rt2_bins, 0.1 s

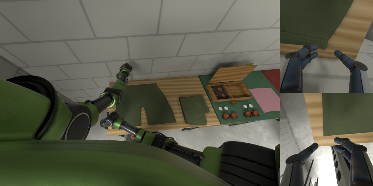R 166 297 118, 0 0 -100, 35 -94 0, 41, tips 0 -30 146, 12 28 147, -12 28 147. L 610 338 118, 0 0 -100, -35 94 0, 42, tips 0 30 145, 12 -29 147, -12 -29 147. Base. Camera 96 18 994, 45 11 -89, 25 -97 0

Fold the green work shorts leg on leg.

0 128 128 121 128 128 128 171 128 128 128 128 128 128 128 128 128 128 128 121 128 128 128 170 128 128 128 128 128 128 128 128 128 128 128 128
